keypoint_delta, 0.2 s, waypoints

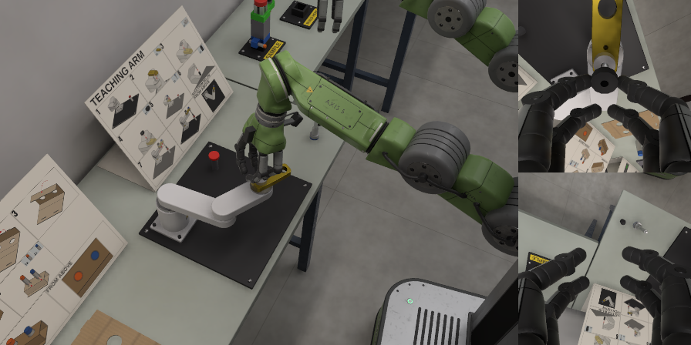R 174 842 1121, -1 100 -1, -5 -1 -100, 38, tips 18 -27 146, 18 27 147, -18 26 146, -18 -26 147. L -9 921 706, -21 97 -13, 54 0 -84, 23, tips 18 19 147, 18 -20 147, -18 -11 145, -18 11 145. Base. Camera 1155, 0 80 61, 100 0 0

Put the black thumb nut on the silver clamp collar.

R500500500500500505499500496i500501500m500500500r500500500 L500501500491499514508499488t500495499i499508498m500499500r500502500
